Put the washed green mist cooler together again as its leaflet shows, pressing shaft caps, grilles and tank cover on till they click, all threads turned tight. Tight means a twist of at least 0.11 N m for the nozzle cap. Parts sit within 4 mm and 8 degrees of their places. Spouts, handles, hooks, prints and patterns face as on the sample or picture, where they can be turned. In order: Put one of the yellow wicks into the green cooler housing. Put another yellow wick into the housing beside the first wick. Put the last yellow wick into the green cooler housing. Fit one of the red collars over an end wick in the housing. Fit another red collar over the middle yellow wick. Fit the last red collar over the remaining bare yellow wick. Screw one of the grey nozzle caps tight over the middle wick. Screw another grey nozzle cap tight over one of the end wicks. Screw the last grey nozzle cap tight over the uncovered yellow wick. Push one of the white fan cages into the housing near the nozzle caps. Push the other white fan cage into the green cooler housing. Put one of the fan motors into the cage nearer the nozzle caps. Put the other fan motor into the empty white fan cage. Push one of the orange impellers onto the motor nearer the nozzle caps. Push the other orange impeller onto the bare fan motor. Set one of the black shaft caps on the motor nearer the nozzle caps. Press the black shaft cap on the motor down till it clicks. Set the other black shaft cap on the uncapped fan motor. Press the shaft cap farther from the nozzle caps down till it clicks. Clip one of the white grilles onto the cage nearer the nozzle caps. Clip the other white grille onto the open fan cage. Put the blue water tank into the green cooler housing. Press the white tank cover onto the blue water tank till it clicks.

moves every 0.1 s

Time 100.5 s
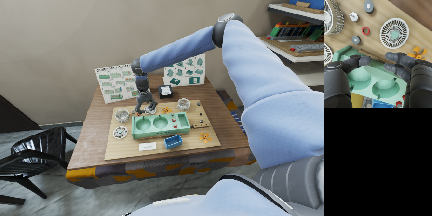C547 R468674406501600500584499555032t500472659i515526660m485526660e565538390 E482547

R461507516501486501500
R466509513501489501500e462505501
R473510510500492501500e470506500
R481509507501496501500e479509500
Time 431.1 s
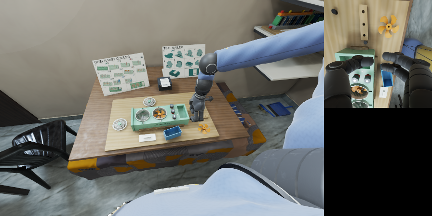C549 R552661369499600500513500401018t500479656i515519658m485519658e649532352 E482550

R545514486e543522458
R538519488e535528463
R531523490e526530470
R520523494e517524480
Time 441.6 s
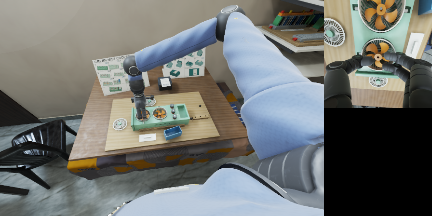C550 R466666380500600502513502401023t500477658i515523660m485522660e565540391 E482550

R499486500497500500500i500498500
R499492500
hold
R499499499500500499500
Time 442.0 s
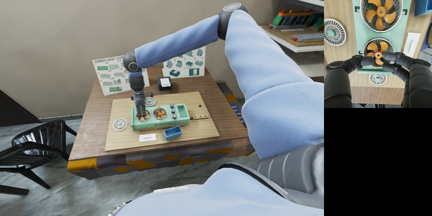C550 R466663380500600500513500401022t500477658i515522660m485522660e566539391 E482550

hold
hold
Rt500515506i500489503m500489503
Rt500515507
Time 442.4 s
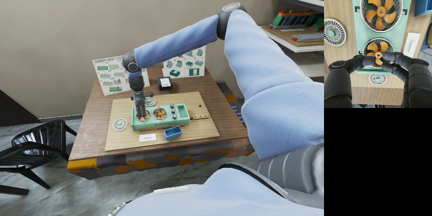C550 R466663380500600500513500401011t500484662i515517662m485517662e566539391 E482550

Rt500514505i500489503m500489503
Rt500506503i500488502m500488502
Rt500502502i500488502m500488502
Rt500500502i500490502m500490502
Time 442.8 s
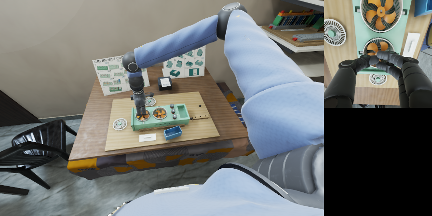C550 R466663380500600500513500401000t500492667i515506666m485506666e566539391 E482550

Rt500500502i500496504m500495504
Ri500500505m500499505
Rt500502501i500502505m500502505
Ri500504506m500505506
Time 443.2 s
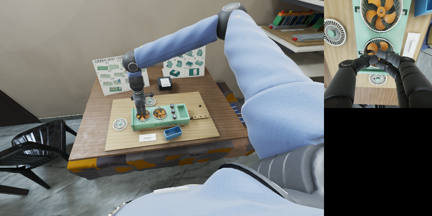C550 R466663380500600500513500401000t500490671i515505673m485504672e566539391 E482550

Rt500501501i500506506m500506506
Rt500496504m500505505
Rt500493505
R499502498
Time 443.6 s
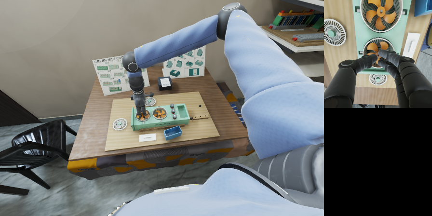C550 R466663380500600500513500401002t500486675i515510678m485511678e566539391 E482550

R500506498t500497502
R500508499
R500508499
R499508499
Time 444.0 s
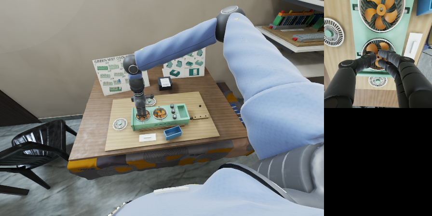C550 R466667380500600500513500401003t500484676i515510677m485510678e565541391 E482550

R500509499i500501501
R500511499t500500501i500503502m500501500
R500512499i500504503e501506501
R500512499i500504503
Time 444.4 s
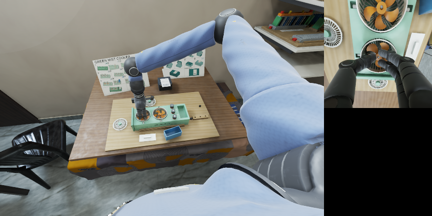C549 R466671380500600500513500401004t500484677i515511678m485511678e565543392 E482550

R500510499i500504503
R500507499
Ri500499499m500499501
Rt500499499i500498497m500498500
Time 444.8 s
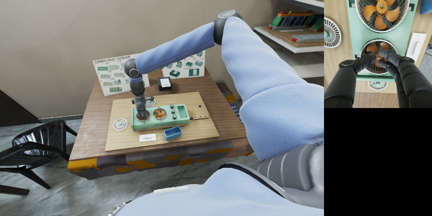C549 R466672381500600500513500401005t500484677i515511679m485511678e564544392 E482550

Ri500497497m500497501
Ri500497497
Rt500501499i500496499m500497501
Rt500502500
R500501500
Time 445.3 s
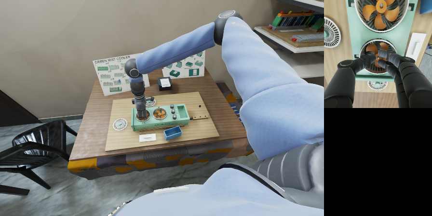C549 R466672380500600500513500401004t500483676i515509677m485510678e565544392 E482550

R499498500
R499493500t500502500i500502502m500501499
R500489499i500503503m500502498
R500489499i500503503m500502497
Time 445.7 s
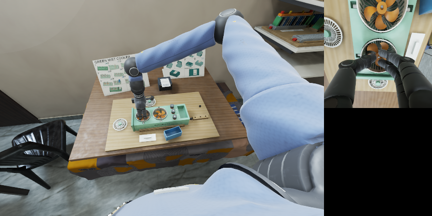C550 R466670380500600500513500401004t500485676i515511679m485511678e565543391 E482550

R499492498t500499500i500500501
R499495498i500498499m500500501
Ri500498498m500499502
hold
